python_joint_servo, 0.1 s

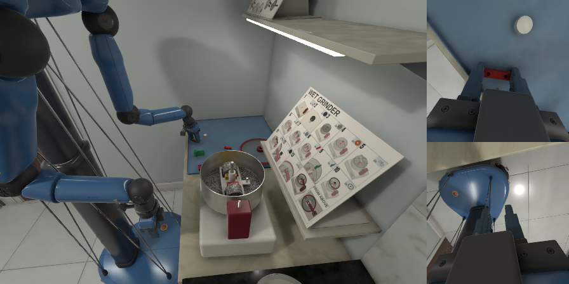R joints 0 -36 116 0 -80 0, 204 -216 74, -1 0 -100, 0 -100 0, 26. L joints 35 -8 86 -3 -67 15, 348 419 23, 14 15 -98, 76 -65 0, 45. Torso joints 822. Base. Camera 409 -620 758, 4 80 -59, 100 -8 -4
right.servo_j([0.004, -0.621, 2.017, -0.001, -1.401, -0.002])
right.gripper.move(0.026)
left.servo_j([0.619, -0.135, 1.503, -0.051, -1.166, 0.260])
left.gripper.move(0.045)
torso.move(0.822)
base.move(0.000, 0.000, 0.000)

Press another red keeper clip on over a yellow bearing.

right.servo_j([0.006, -0.621, 2.017, -0.001, -1.400, -0.004])
left.servo_j([0.582, -0.141, 1.583, -0.048, -1.240, 0.248])
left.gripper.move(0.036)
